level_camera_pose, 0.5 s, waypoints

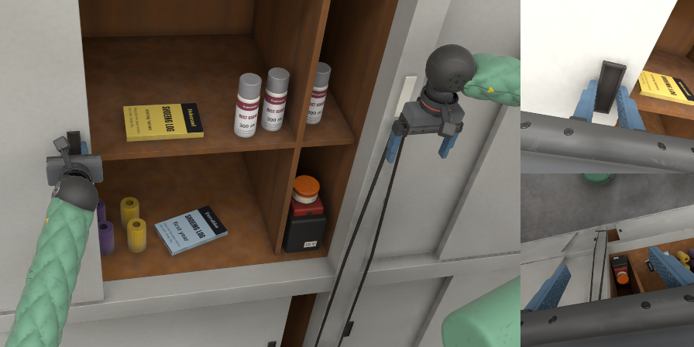R 413 808 995, -1 100 2, -97 0 -24, 110. L -310 957 1094, -22 21 95, 97 0 23, 28. Camera 1548, 7 67 74, 99 -11 0
R603702499499600502403500476110 L423739523478521595597500523028

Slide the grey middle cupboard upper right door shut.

L431740526478521595597500523018
